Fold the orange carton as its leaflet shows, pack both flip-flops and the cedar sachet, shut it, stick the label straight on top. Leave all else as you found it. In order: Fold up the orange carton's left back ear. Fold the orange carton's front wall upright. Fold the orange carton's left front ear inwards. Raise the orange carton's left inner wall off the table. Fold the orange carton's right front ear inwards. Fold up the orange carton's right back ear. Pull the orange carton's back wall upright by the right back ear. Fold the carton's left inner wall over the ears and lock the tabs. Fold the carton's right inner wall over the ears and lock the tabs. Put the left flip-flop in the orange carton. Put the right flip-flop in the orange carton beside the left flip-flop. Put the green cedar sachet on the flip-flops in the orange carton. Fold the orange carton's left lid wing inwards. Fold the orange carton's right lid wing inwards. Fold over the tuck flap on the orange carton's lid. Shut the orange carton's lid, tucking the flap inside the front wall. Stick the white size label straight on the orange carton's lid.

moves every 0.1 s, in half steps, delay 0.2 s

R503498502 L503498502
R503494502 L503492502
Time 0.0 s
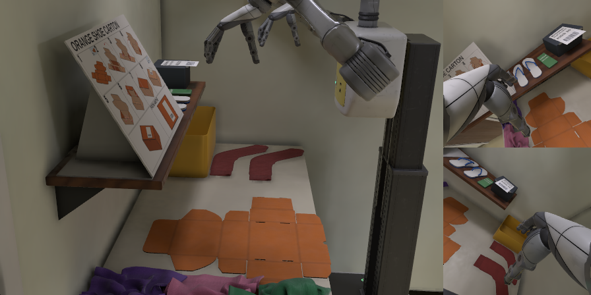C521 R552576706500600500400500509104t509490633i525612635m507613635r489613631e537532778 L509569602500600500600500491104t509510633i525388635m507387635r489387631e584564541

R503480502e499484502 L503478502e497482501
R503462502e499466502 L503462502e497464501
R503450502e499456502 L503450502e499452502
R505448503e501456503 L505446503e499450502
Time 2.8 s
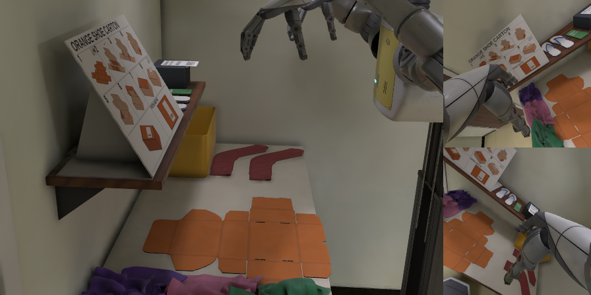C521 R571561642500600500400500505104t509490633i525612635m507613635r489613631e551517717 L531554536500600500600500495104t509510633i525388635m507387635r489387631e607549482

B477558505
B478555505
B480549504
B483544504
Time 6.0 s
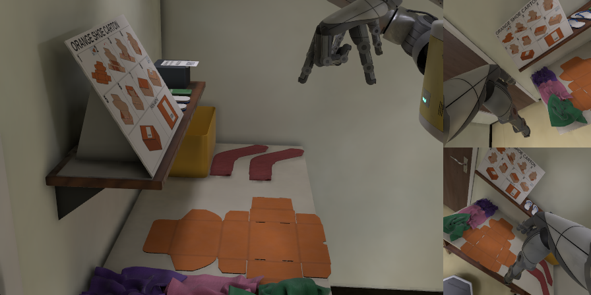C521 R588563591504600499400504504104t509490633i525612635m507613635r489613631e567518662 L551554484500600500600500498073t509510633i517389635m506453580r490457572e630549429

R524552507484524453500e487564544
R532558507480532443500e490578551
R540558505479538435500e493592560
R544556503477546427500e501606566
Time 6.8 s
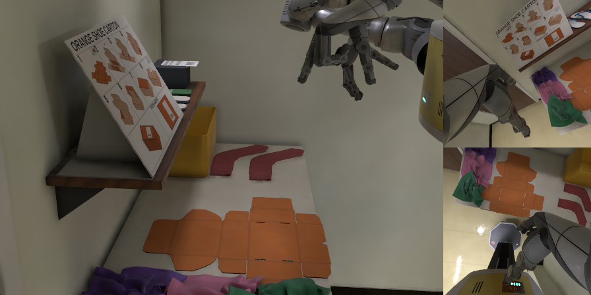C521 R603582589564562455448578534104t509490633i525612635m507613635r489613631e565548682 L551554484500600500600500498073t509510633i517389635m506453580r490457572e630549428

R509520487500580393500e559618576
R491520489507584389500e572610575
R471526493512584385500e585606574
R457538500518580384500
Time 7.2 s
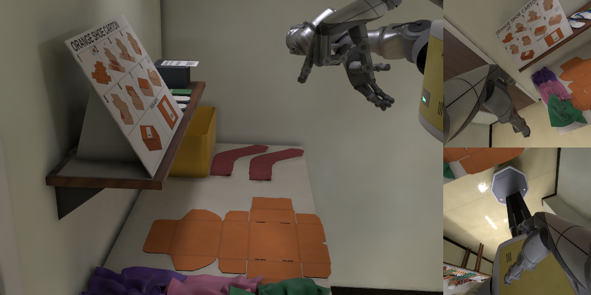C521 R606585584555514417535586537104t509490633i525612635m507613635r489613631e573572697 L551554484500600500600500498073t509510633i517389635m506453580r490457572e630549428

R448556506522576385500
R442572514524572386500
R445588523525568391500
R454600532526562397500
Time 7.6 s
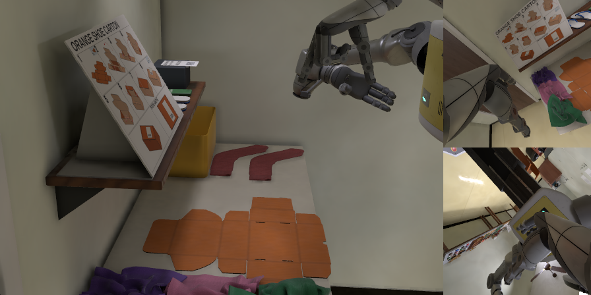C521 R594593583504502400597523504104t509490633i525612635m506613635r489613631e591591711 L551554484500600500600500498073t509510633i517389635m506453580r490457572e630549428

R465604537524554403500
R478604540522548411500
R488600540521542422500
R499590538518534435500
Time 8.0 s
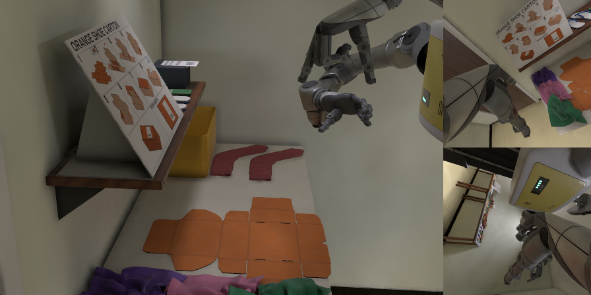C521 R583618591472533410577451459104t509490633i525612635m506613635r489613631e615602721 L551554484500600500600500498073t509510633i517389635m506453580r490457572e630549428

R505572532515526450500
R508554524510518463500
R506532516506512477500
R504514508504506491500
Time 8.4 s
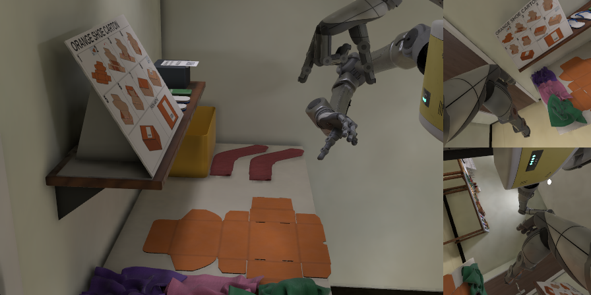C521 R583634598472552419546433441104t509490633i525612635m506613635r489613631e624603724 L551554484500600500600500498073t509510633i517389635m506453580r490457572e630549428

hold
R503498499500500500500
hold
hold
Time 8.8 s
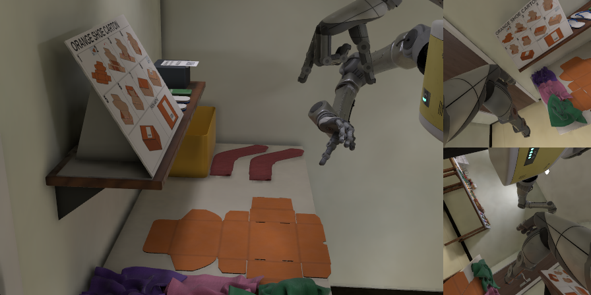C521 R584637599473555421538431438104t509490633i525612635m506613635r489613631e627603725 L551554484500600500600500498073t509510633i517389635m506453580r490457572e630549428

hold
hold
R504498501
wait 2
R502498501
hold
R499498502
R486502500502504501500
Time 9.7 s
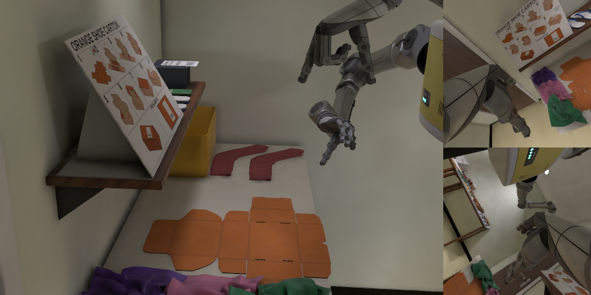C521 R584637599473555421538431439104t509490633i525612635m506613635r489613631e628603725 L551554484500600500600500498073t509510633i517389635m506453580r490457572e630549428

R458506498504514501500
R420512497507526500500e479514488
R385518499510536500500e466514482
R354528505517544497500e456518475
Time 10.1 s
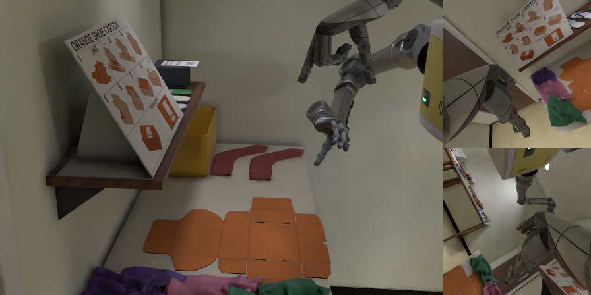C521 R575638599466557426532433433104t509490633i525612635m506613635r489613631e625605724 L551554484500600500600500498073t509510633i517389635m506453580r490457572e630549428

R340540512524548492500e450524466
R340552519531550487500e445528460
R352560523535546480500e441526455
R378566524540538474500e437524450
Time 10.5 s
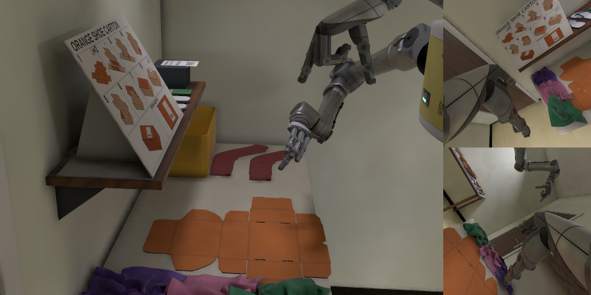C521 R546645601451567445509441420104t509490633i525612635m506613635r489613631e617608720 L551554484500600500600500498073t509510633i517389635m506453580r490457572e630549428

R416570518542524466500e435520446
R448564509542512459500e435518442
R483550496539500456500e438512441
R511534488534490458500e442506444
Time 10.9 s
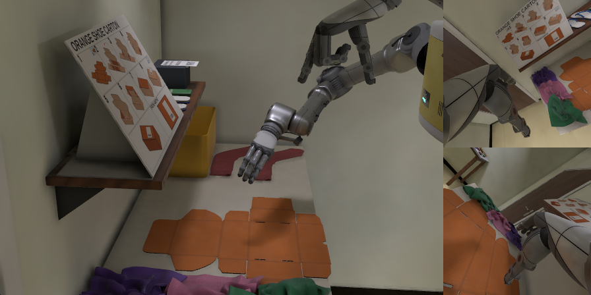C521 R523661607459588477480467408104t509490633i525612635m506613635r489613631e604611710 L551554484500600500600500498073t509510633i517389635m506453580r490457572e630549429

R527520485527482460500e447502450
R534506482519478465500e454498457
R533498484513480473500e463496465
R526494491508486481500e475496476
